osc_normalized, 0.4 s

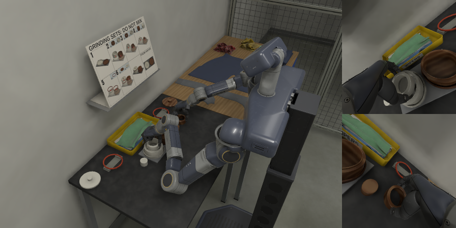R 528 -250 32, 0 0 -100, 100 -1 0, 63, tips 14 9 124, 24 87 125, 7 88 125, -10 43 56, -22 42 51. L 536 58 79, 0 0 -100, -100 0 0, 63, tips 15 -7 125, 24 -84 125, 6 -85 125, -10 -42 56, -22 -42 51. Base. Camera -92 982 1170, 38 -68 -63, -87 -49 1

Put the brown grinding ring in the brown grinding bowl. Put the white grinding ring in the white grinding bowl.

[0.000, 0.000, 0.000, 0.000, 0.000, 0.000, -0.01, 0.000, 0.000, 0.000, 0.000, 0.000, 0.000, 0.000, 0.000, 0.000, 0.000, 0.000, 0.000, 0.000, 0.000, 0.000, 0.002, -0.001, -0.030, 0.000, 0.000, 0.000, 0.00, 0.000, 0.000, 0.000, 0.000, 0.000, 0.000, 0.000, 0.000, 0.000, 0.000, 0.000, 0.000, 0.000, 0.000, 0.000, 0.000, 0.000, 0.000]
